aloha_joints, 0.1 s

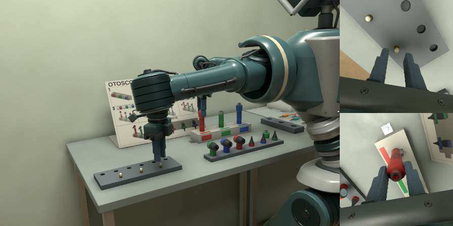R joints 82 -15 -79 50 -105 96 165, 497 124 924, 1 -1 -100, 98 -20 1, 28. L joints 109 98 -123 124 -100 79 -114, 299 415 860, 0 0 -100, 62 -79 1, 26. Torso joints 370. Base. Camera -587 796 1248, 87 -42 -24, -44 -89 -5
[1.897, 1.704, -2.150, 2.170, -1.750, 1.379, -1.983, 0.24, 1.436, -0.256, -1.371, 0.868, -1.832, 1.670, 2.872, 0.25, 0.370, 0.000, 0.000, 0.000]

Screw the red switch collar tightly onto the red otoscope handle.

[1.897, 1.704, -2.150, 2.170, -1.750, 1.379, -1.983, 0.24, 1.436, -0.258, -1.368, 0.863, -1.833, 1.671, 2.919, 0.20, 0.370, 0.000, 0.000, 0.000]
